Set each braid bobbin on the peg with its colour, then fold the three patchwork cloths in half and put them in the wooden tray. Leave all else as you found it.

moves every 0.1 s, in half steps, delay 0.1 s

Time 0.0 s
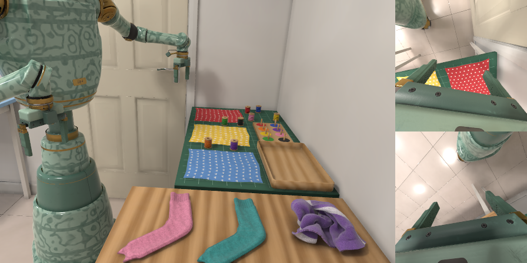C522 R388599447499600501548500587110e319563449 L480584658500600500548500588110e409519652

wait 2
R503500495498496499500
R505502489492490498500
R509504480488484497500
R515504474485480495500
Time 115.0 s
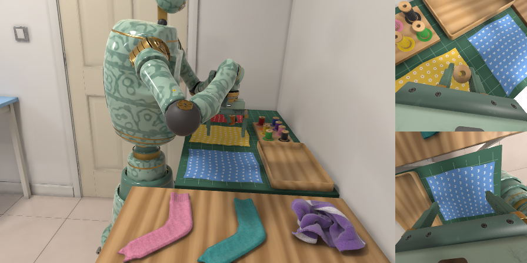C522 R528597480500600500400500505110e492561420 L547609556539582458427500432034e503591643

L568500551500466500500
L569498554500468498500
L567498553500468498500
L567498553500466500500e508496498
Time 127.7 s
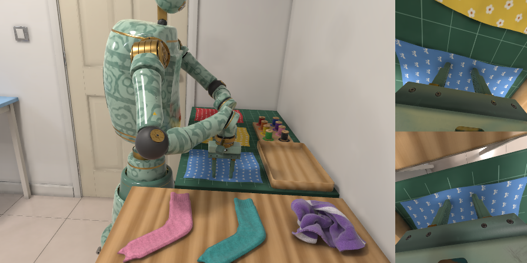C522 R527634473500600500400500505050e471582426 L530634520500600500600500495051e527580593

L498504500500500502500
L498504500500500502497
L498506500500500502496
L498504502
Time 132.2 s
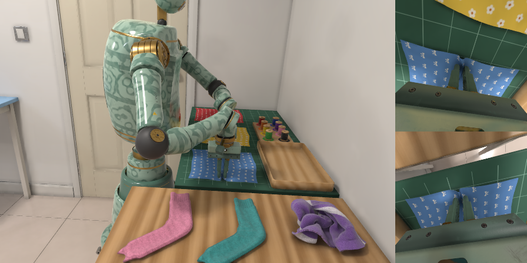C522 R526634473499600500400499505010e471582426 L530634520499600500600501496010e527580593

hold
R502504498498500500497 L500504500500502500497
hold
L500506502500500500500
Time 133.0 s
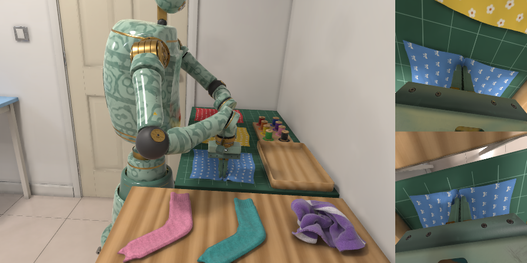C522 R527634473499600500400499505002e472582426 L530634520499600500600501495002e527580593

L500506502
R500506498
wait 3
R500500498 L502500500
R500492498 L502492500
R500480498 L500480502
R500468500 L500468502
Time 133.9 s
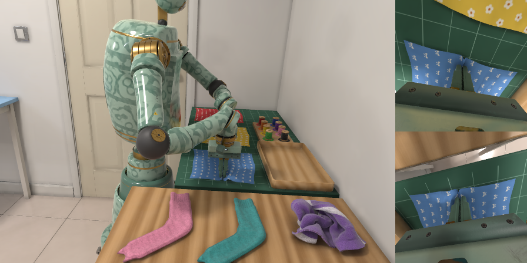C522 R527633473499600500400499505002e472582426 L530633520499600500600501495002e528580593

R500458500 L500460502
R498454500 L500456500
R498452500500500498500 L500452500
R500452500 L500452500
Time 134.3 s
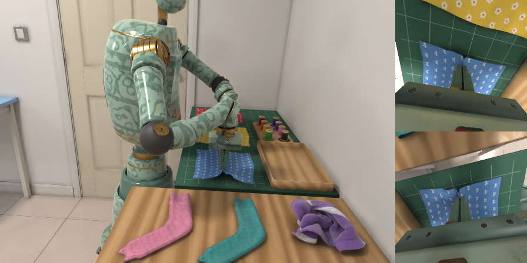C522 R527625473500600500400500505002e475577423 L530624520499600500600501495002e531575593

R500452500 L500452502
R500454500e518478491 L502454502
R502452500e518478493 L504452502
R504452500 L504454500
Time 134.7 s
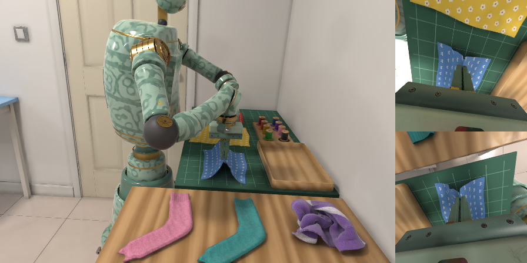C522 R527614473500600500400500505002e478572420 L531614520499600500600501495002e535568593

R504454500 L504454500502500498500e512468495
R506454502 L504454502
R508452500 L506452502500500500500
R508452500 L508452502
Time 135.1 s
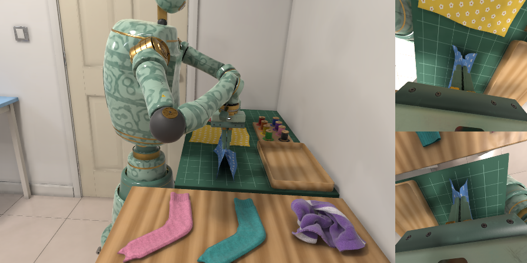C522 R528604473500600500400500505002e483566418 L532604520500600501600500495002e538561592

R508454500 L508454502
R506454500 L508456500
R506458500 L508458500
R506464500 L506464502e506476498
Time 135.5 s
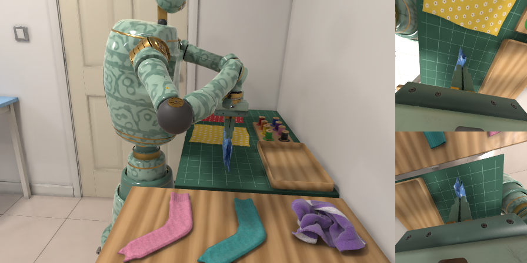C522 R530595473500600500400500505002e487559417 L533595521500600500600500495002e541553592

R506474502 L504474502
R504482502 L502484502
L502490500
L500496500
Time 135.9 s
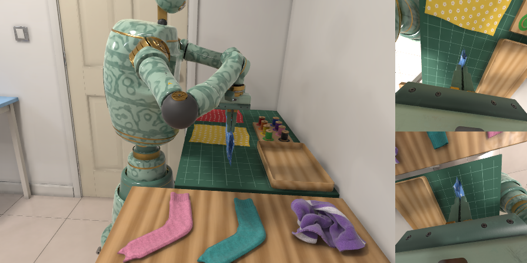C522 R531590473500600500400500505002e490555417 L534590521500600500600500495002e542548592

R498500500
hold
hold
hold
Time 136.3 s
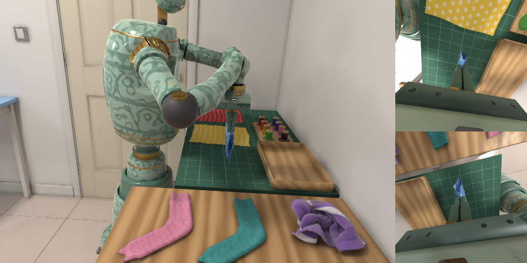C522 R531590473500600500400500505002e490555417 L534590521500600500600500495002e542548592

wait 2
R508498500500500498500 L508498500500500496500
R518496501498500494500 L516496501500500494500
R530492501499500488500e511514511 L530494501500500490500
R542490500499500484500 L542492504499500484500
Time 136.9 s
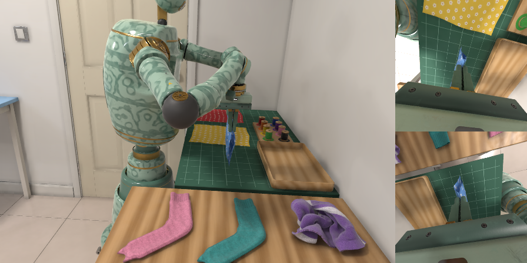C522 R533589473502600500400502505002e491555417 L536589521502600500600498495002e542548592

R554490501499500480500 L552490503499500480500
R564488501499500476500 L560488503499500476500
R568488501499500476500 L562488503499500476500e500506504
R568488501497500476500 L564488503497500476500
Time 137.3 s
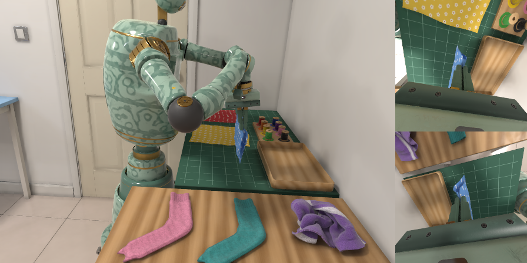C522 R544588474515599499401515505002e494559420 L546588521515599500599485495002e543546593

R568490501497500476500e520538531 L566492503499500476500
R568492501499500476500e518544535 L566494501499500476500
R568496499499500480500e518544537 L566498501499500480500
R568498497499500482500e520540541 L566498499499500482500
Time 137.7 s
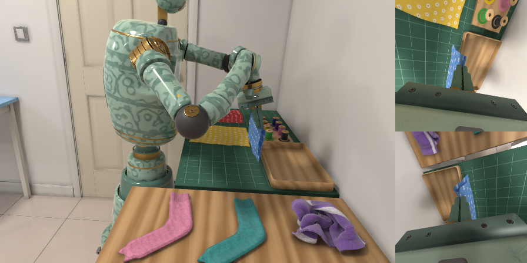C522 R558586474531595499405531504002e499567426 L560586522531595499595469495002e542549593

R568500499497500482500e518540543 L566500499499500482500
R568500499497502482500e518540547 L566502499499500482500
R568500497499502482500 L568502499499500482500
R566500497499500482500 L568502499499500484500
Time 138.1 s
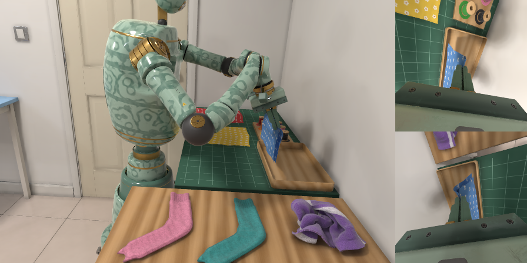C522 R572586474542591498409542504002e503574435 L575586521542591498591458496002e541552593

R566502497499500482500 L568502499499500484500
R568502497499500482500 L568502499499500482500
R568500497497500482500 L566502499499500482500
R568500497497500482500 L566502499499500482500
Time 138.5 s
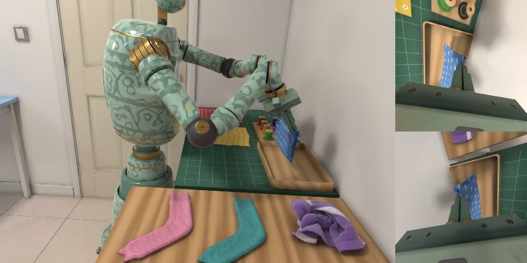C522 R587587474552586498414552504002e506579443 L589587521552585498585448496002e541553591

R566502499499500482500 L566502499499500482500
R564506499499500482500 L564508499499502484500
R558514497499500486500 L560516499499502488500
R554520497 L554522497498500492500
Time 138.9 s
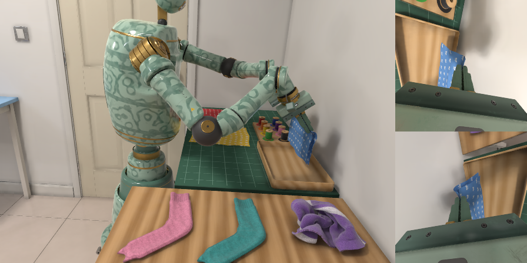C522 R601588473561579497421561504002e510580448 L603588521561579498579439496002e540552589

R546526498 L546526498
R536526498 L534528500
R524520497 L524524499
R516514499 L514516499
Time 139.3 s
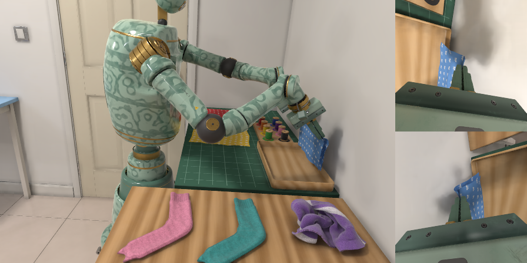C522 R611593473563577497423563503002e513579451 L613593521564577497577436496002e539552584

L506508498
R502502500500502498500
hold
hold
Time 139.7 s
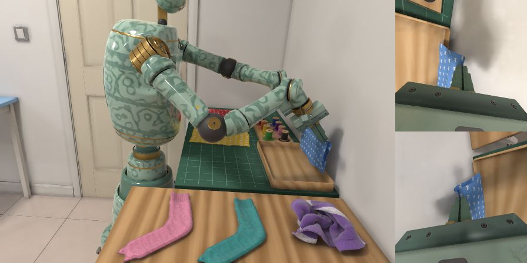C522 R613595473564577497423564504002e514579452 L615595521564577497577436496002e539552582

hold
R498498498
hold
R498500500 L500502500
R500506500 L500506500
